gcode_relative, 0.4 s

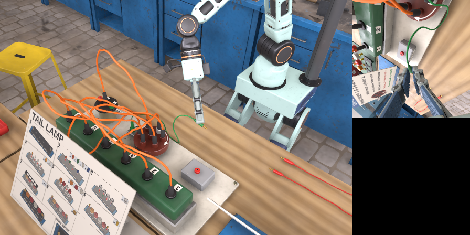R 487 -8 178, 31 48 -82, -69 -48 -54, 9. Base. Camera 1143 438 905, -57 -47 -68, -65 76 2

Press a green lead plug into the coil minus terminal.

G91 G1 X14.0 Y-94.2 Z34.1 A-14.7 B-12.6 C11.2 S0.0
